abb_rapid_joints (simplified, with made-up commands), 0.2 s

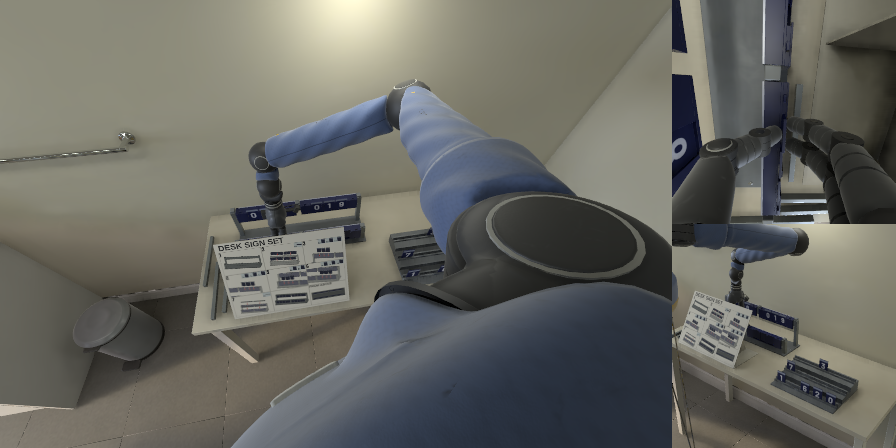R joints 73 46 -99 97 -70 -12 -9, 701 -280 111, -4 4 -100, -85 52 5, 4, tips 0 -14 176, 15 12 178, -15 12 178. Torso joints 885. Base. Head -41 52. Camera 114 -57 953, 46 -40 -79, -65 -76 0
MoveAbsJ [72.8,45.6,-99.3,97.4,-69.5,-11.7,-8.6], v10, fine, tool0;
g_MoveTo 4.2;
Set_thumb [0.0,-14.3,175.9];
Set_index [15.2,12.5,178.1];
Set_middle [-15.2,12.5,177.8];
Set_torso [885.0];
Set_base [0.0,0.0,0.0];
Set_head [-40.9,51.9];

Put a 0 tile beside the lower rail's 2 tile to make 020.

g_MoveTo 19.3;
Set_thumb [0.0,-23.3,175.9];
Set_index [15.2,19.6,178.2];
Set_middle [-15.2,19.6,177.9];
Set_head [-40.7,51.9];
